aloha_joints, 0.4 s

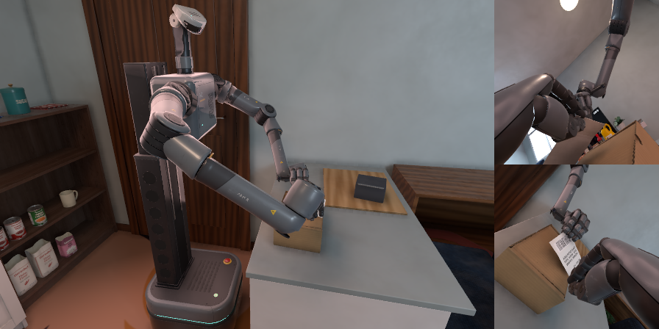R joints 40 81 -70 74 -17 62 53, 543 -333 157, 24 31 -92, 4 94 33, 0, tips 16 41 123, 24 52 125, 6 51 125, -13 51 121. L joints 60 25 -101 72 47 55 16, 501 -174 152, 5 -92 -40, 3 40 -92, 0, tips 17 -40 122, 24 -54 124, 6 -53 124, -13 -51 120. Torso joints 654. Base. Camera 476 -1034 597, -16 91 -37, 99 17 -1
[1.046, 0.436, -1.771, 1.263, 0.828, 0.961, 0.273, 0.00, 0.017, -0.040, 0.122, 0.024, -0.054, 0.124, 0.006, -0.053, 0.124, -0.013, -0.051, 0.120, 0.691, 1.405, -1.225, 1.296, -0.295, 1.077, 0.932, 0.00, 0.016, 0.041, 0.123, 0.024, 0.052, 0.125, 0.006, 0.051, 0.125, -0.013, 0.051, 0.121, 0.654, 0.000, 0.000, 0.000]

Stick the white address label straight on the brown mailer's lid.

[1.002, 0.450, -1.787, 1.268, 0.806, 0.984, 0.244, 0.00, 0.019, -0.049, 0.119, 0.023, -0.047, 0.122, 0.006, -0.050, 0.123, -0.013, -0.048, 0.120, 0.691, 1.405, -1.225, 1.297, -0.295, 1.077, 0.932, 0.00, 0.017, 0.043, 0.122, 0.024, 0.049, 0.124, 0.006, 0.049, 0.125, -0.013, 0.052, 0.120, 0.655, 0.000, 0.000, 0.000]
